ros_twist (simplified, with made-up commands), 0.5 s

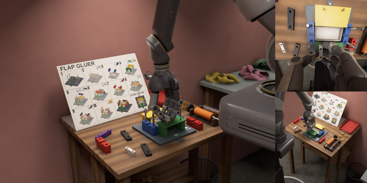R 503 4 106, -1 -7 -100, -11 -99 7, 7, tips 0 -17 176, 30 11 178, 0 13 178, -30 13 178. Base. Camera -238 735 547, 74 -60 -32, -64 -77 -4

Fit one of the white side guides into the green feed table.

twist: {linear: {x: -0.001, y: -0.002, z: -0.030}, angular: {x: 0.00, y: 0.00, z: -0.08}}
gripper: {position: 0.000}
thumb: {thumb_x: 0.000, thumb_y: 0.000, thumb_z: 0.000}
index: {index_x: 0.000, index_y: 0.000, index_z: 0.000}
middle: {middle_x: 0.000, middle_y: 0.000, middle_z: 0.000}
ring: {ring_x: 0.000, ring_y: 0.000, ring_z: 0.000}
cmd_vel: {linear: {x: 0.000, y: 0.000}, angular: {z: 0.000}}
